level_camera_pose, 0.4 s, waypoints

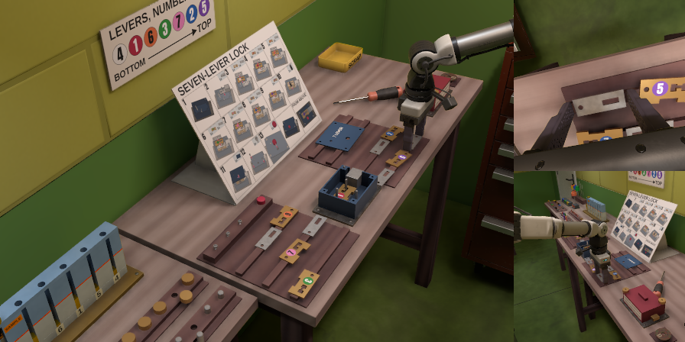R 366 870 1310, 1 100 -1, -54 -1 -84, 74. Base. Camera 882, -2 59 81, 100 4 0
R591717578501600499446499416074 B500500500

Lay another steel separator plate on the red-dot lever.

R592712578500600498428499430074
